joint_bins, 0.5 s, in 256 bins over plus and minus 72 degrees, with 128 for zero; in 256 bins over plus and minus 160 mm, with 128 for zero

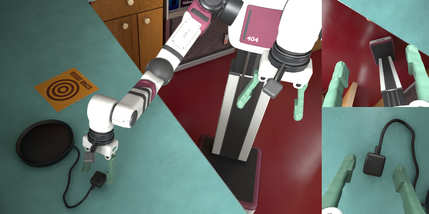R joints 52 28 52 22 -85 6, 628 -392 53, 34 -5 -94, -15 -99 0, 67. L joints 117 8 1 -157 113 -161, 527 -1 350, 0 0 -100, 0 -100 0, 100. Torso joints 804. Camera 1009 -94 795, -67 -20 -72, -30 96 1

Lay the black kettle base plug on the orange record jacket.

133 125 109 126 143 123 171 128 128 127 128 128 128 255 128
